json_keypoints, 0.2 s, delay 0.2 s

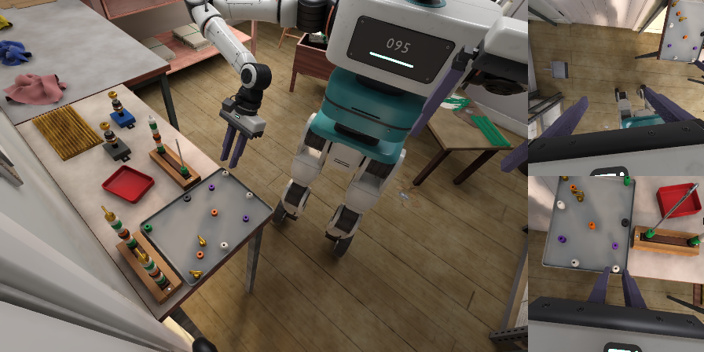R 383 -296 66, 36 -10 -93, -26 -97 0, 28. L 380 159 393, 0 0 -100, 0 -100 0, 128. Base. Camera 802 10 667, -56 -25 -79, -49 87 8
{"right": {"points": [338.7, -284.5, 177.6, 388.7, -272.8, 66.5, 376.4, -319.1, 66.4]}, "left": {"points": [380.0, 159.2, 513.4, 380.1, 85.2, 393.4, 379.9, 233.2, 393.4]}, "base": [0.0, 0.0, 0.000]}

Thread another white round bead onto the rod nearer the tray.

{"right": {"points": [344.0, -286.5, 165.3, 393.7, -274.6, 54.1, 381.4, -320.8, 54.0]}, "left": {"points": [379.8, 158.9, 513.5, 379.9, 84.9, 393.5, 379.7, 232.9, 393.4]}}
